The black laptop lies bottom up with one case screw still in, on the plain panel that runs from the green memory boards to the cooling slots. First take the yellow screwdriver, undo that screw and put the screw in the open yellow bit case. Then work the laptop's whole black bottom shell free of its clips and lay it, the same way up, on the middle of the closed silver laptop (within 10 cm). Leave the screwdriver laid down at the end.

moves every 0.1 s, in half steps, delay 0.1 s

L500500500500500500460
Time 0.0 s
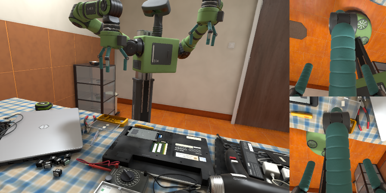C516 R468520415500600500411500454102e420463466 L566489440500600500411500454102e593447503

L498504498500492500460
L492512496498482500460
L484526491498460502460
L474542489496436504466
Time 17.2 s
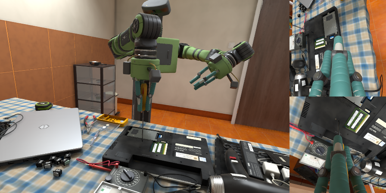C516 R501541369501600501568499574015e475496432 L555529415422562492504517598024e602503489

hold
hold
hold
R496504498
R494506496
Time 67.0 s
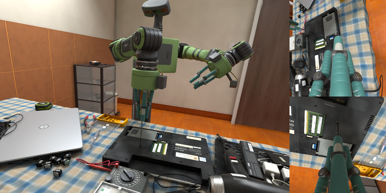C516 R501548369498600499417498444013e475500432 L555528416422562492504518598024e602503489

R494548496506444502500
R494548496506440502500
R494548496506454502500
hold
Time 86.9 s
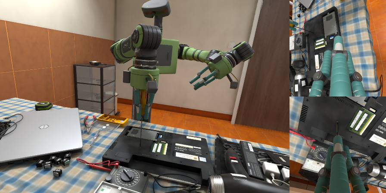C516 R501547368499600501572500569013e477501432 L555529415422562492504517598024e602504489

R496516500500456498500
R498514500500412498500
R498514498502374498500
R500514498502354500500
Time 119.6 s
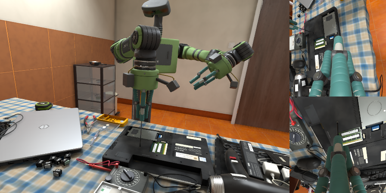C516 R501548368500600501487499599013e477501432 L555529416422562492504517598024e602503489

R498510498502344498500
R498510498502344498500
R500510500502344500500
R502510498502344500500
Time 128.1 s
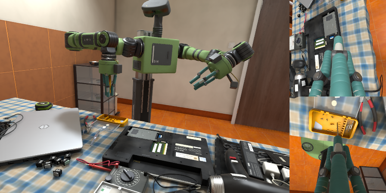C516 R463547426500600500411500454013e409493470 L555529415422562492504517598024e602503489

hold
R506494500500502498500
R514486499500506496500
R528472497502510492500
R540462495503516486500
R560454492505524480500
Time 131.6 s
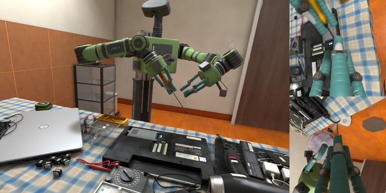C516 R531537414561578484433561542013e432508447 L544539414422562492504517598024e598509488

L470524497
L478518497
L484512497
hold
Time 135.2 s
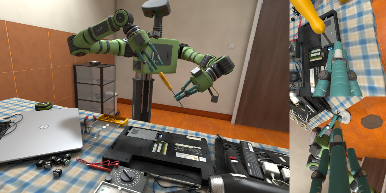C516 R512513419561578483433561542038e420497456 L538544413422562492504517598005e594511487

hold
R490494498500500500510
R480490495498498500500
R462484489494490504500
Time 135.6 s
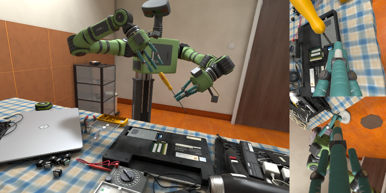C516 R512513419561578484433561542049e420497456 L538544413422562492504517598005e594511487

R453484484486480505500
R447490480476462511500 L498506500498500496500
R449498476465446517500 L494514500496500488500
R455508474455432520500 L484532499493500474500
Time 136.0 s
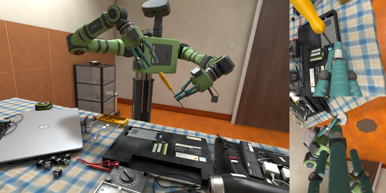C516 R505511417560578484427562528048e417496459 L538544413423563492504518598005e594511487

R459514474451424524500 L476550497489500460500
R463516475447418524500 L466572497484500443500
R463518473445416524500 L460586497480500433500
R465520473445414524500 L456594496479502427500
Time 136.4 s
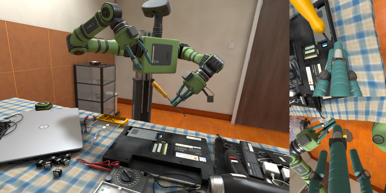C516 R498513413556582487418554482048e417496459 L534552413438578488508522597005e593510486

R465524473445414524500 L458594496479502427500
R465532475447414524500e500498498 L464588497480502433500
R465540475449412524500e498498502 L472580495482500443500
R465550475453412524500 L480568497488500458500
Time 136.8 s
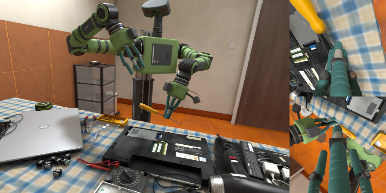C516 R493517409551585488432531433048e417497459 L528567413471593479519527594005e584508483

R467556475455410524500 L486558497491500470500
R467564475455410524500 L492548500493500480500
R469566475455408524500 L496540500495500486500
R469568477457408524500 L498530500
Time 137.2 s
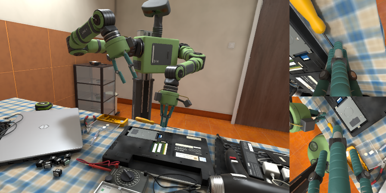C516 R488525405545589490470505405048e417497459 L526576412488596474524528593005e574509482

R473566481459406525500 L500522500
R477566485461406523500 L500514500500500498500
R482564489463404521500 L498510500
R488562492465404519500
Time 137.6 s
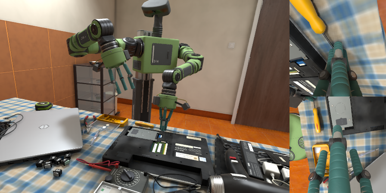C516 R483536402539592491520483403048e418499459 L526580412490596473524529593005e572511483

R490560496467404519500
R492562496467404519500
R492560498469404519500
R494558498471408517500
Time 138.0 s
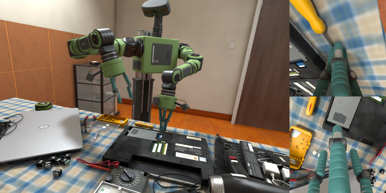C516 R482545401533594494566472430048e419501458 L525580412491596473525528593005e571511483

R494550498473418515500
R496540498479434513500
R496528498484454509500
R498516500490472506500
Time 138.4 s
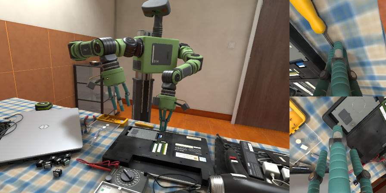C516 R481553400528596494591472468048e420504457 L525580412490596473525528593005e571511483

hold
hold
hold
R500500500
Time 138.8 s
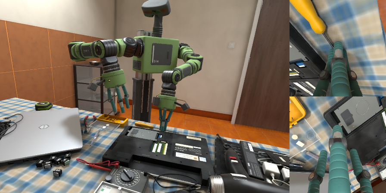C516 R481554400527596493593472477048e420504457 L525580412490596473525528593005e571511483

hold
hold
L502502500500498496500
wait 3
R500500500500500500496 L500500500500500500518
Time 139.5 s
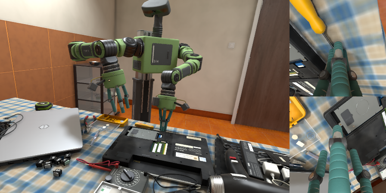C516 R481554400527596493593472477048e420504457 L526580412492596473524528593005e570511483

hold
hold
hold
hold
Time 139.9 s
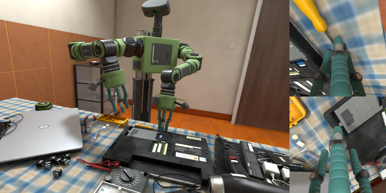C516 R481554400527596493593472477044e420504457 L525580412492596473524528593023e570511483

hold
hold
L504502502
L504498504500500498500
R502504498 L506486508
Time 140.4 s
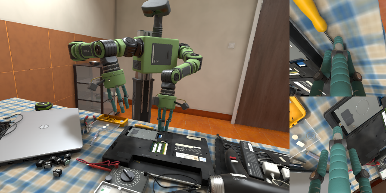C516 R481554400527596493593472477044e420504457 L525580412492596473524528593024e570511483

R502508498500500498500 L506472510
R506518498498500496500 L502458506496500502500
R508528496498500492500 L496452498490500504500
R510536496496500490500 L487456479482504511500
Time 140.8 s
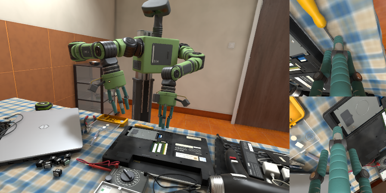C516 R481556400529596493593471477044e420505457 L526575413492595471524530592024e575508482

R510542494498500488500 L475462461473506517500
R512544494496500488500 L466468445465508523500
R512546492497500486500 L460472434461508525500
R512546494496500488500 L456478432459508527500
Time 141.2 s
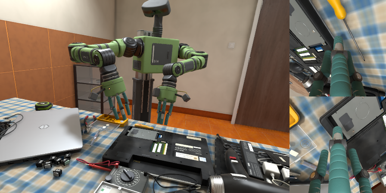C516 R483563399535593492591464478044e419506458 L522569406482588457523546585024e578507482

R510542494496500488500 L458484432459510529500
R508534496498500490500e500502500 L460494438459512529500
R506526496498500492500 L466504447461512527500
L473510461469510523500
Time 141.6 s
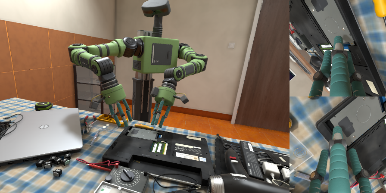C516 R485569399540591491589459478044e419507458 L516567397469576443520564574024e578511483

R502506498 L481512473477508517500
L491508486486506509500
L496504492
hold
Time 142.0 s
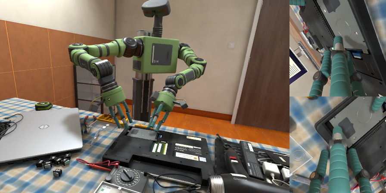C516 R485570398541591490588458479044e419507458 L513569393460565436517574565024e577516484

hold
hold
R500506500 L498506500500500500476
R502510500 L498510500
R502518500 L498516500500500502500
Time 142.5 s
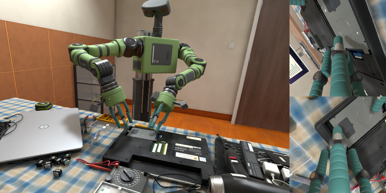C516 R485570398541591490588458479044e419507458 L513569393459564435517575564022e577517484

R502524500 L500520500
R502526500 L500522502502500502500
R502526500 L500520502
R502520500498498500500 L498516500
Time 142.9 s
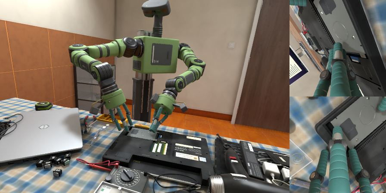C516 R485573398541591490588458479044e420508458 L513572393459564435516575564002e576519485

R502516500 L500514500
R500512500 L500512500
R500508500500500500500
L500512500
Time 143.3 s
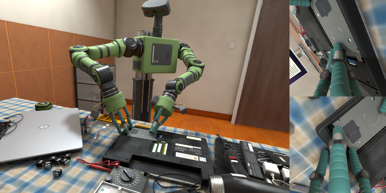C516 R486576398541591490588458480044e420509457 L513573393459564435516575564002e575520485

hold
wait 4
R498504496
R498504494
hold
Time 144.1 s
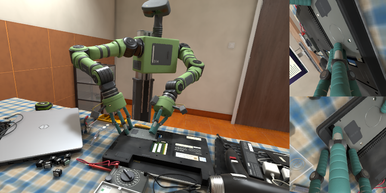C516 R486576398541591490588458480044e420509457 L513573393459564435516575564002e575520485

hold
hold
R500502498500500500460 L500514500
R500502498500500500460
R500502498500500500460 L500516500
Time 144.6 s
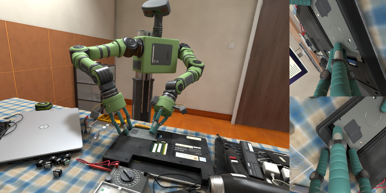C516 R485576398541591490588458480044e420510457 L513573393459564435516575564002e575520485

R498504496500500500466
hold
R498504496500500500500
hold
hold
